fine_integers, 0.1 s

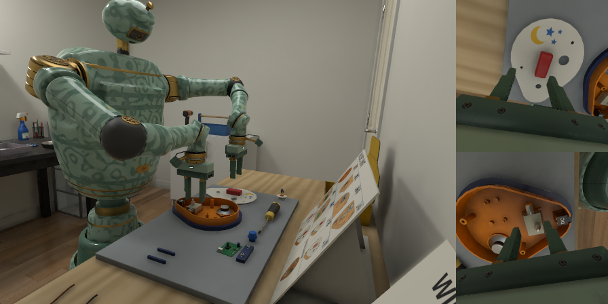R 363 9 832, 0 0 -100, -100 -1 0, 41. L 407 248 861, 0 0 -100, 2 -100 0, 56. Base. Camera 795 -705 1150, -40 90 -19, 91 42 4
36289,906,83192,-22278,22101,-6,4084,40674,24828,86139,31413,317,11,5584,0,0,0

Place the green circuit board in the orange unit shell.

39009,-1574,86301,-22127,22258,-4,4084,40683,24801,86146,31417,319,10,5584,22,21,-4
